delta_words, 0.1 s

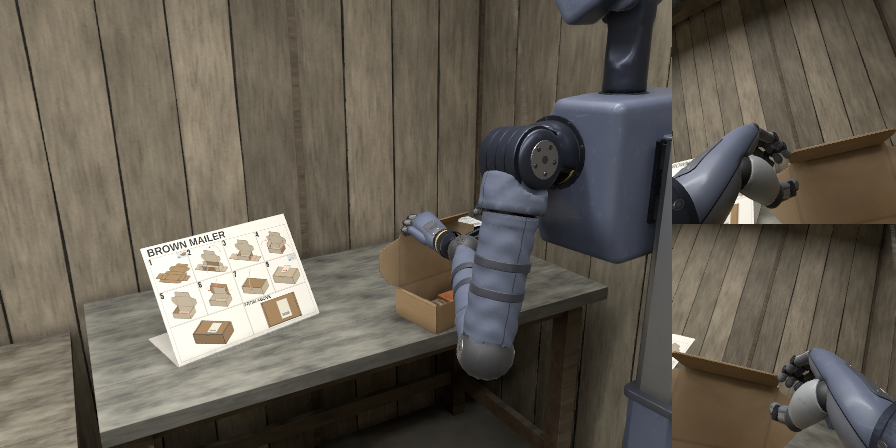R 378 470 1516, -73 57 38, -23 -73 65, 30, tips 15 24 125, 21 70 125, 4 69 125, -12 70 121, -27 72 109. L 202 469 1396, -9 56 82, 52 73 -44, 31, tips 15 -24 124, 21 -69 126, 4 -70 126, -13 -70 122, -28 -71 110. Base. Camera 1522, -1 30 96, 100 4 0

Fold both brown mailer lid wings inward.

R right 16 down 8 away 10 tipnear 9 cw 2t500500500i500500500m500499500r500500500l500500500 L left 15 down 8 near 10 tipnear 3 ccw 2 tipright 8 open 1t500500500i500499500m500500500r500500500l500500500 B500500500
